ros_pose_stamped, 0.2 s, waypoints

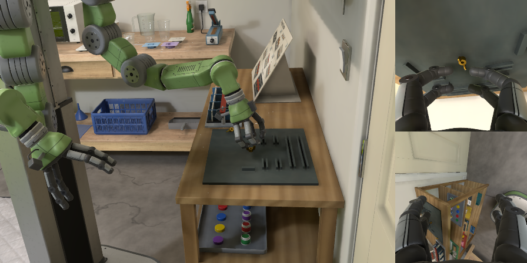R 335 -313 129, 56 22 -80, -73 -32 -60, 126, tips 18 -74 147, 18 74 147, -18 74 147, -18 -74 147. L 607 166 39, 41 -1 -91, 3 100 0, 26, tips 18 21 130, 18 -21 131, -18 -21 130, -18 21 131. Base. Camera 937 -977 640, -38 82 -42, 92 39 -6
right_pose: {position: {x: 0.3348, y: -0.3129, z: 0.1285}, orientation: {x: -0.792, y: 0.522, z: -0.184, w: 0.258}}
right_gripper: {position: 0.1261}
right_thumb: {thumb_x: 0.0184, thumb_y: -0.0738, thumb_z: 0.1467}
right_index: {index_x: 0.0184, index_y: 0.0737, index_z: 0.1467}
right_middle: {middle_x: -0.0184, middle_y: 0.0737, middle_z: 0.1467}
right_ring: {ring_x: -0.0184, ring_y: -0.0736, ring_z: 0.1467}
left_pose: {position: {x: 0.6074, y: 0.1660, z: 0.0392}, orientation: {x: 0.013, y: 0.978, z: -0.004, w: 0.210}}
left_gripper: {position: 0.0260}
left_thumb: {thumb_x: 0.0183, thumb_y: 0.0210, thumb_z: 0.1304}
left_index: {index_x: 0.0184, index_y: -0.0210, index_z: 0.1311}
left_middle: {middle_x: -0.0184, middle_y: -0.0208, middle_z: 0.1301}
left_ring: {ring_x: -0.0184, ring_y: 0.0212, ring_z: 0.1306}
base: {forward: 0.0000, left: 0.0000, turn_left: 0.000}

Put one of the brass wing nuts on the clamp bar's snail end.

right_pose: {position: {x: 0.3349, y: -0.3129, z: 0.1285}, orientation: {x: -0.792, y: 0.522, z: -0.184, w: 0.258}}
right_index: {index_x: 0.0184, index_y: 0.0736, index_z: 0.1467}
left_pose: {position: {x: 0.6072, y: 0.1702, z: 0.0393}, orientation: {x: 0.013, y: 0.978, z: -0.004, w: 0.210}}
left_gripper: {position: 0.0262}
left_thumb: {thumb_x: 0.0183, thumb_y: 0.0210, thumb_z: 0.1303}
left_index: {index_x: 0.0184, index_y: -0.0212, index_z: 0.1312}
left_middle: {middle_x: -0.0184, middle_y: -0.0211, middle_z: 0.1303}
left_ring: {ring_x: -0.0184, ring_y: 0.0214, ring_z: 0.1303}
base: {forward: 0.0001, left: 0.0000, turn_left: 0.000}
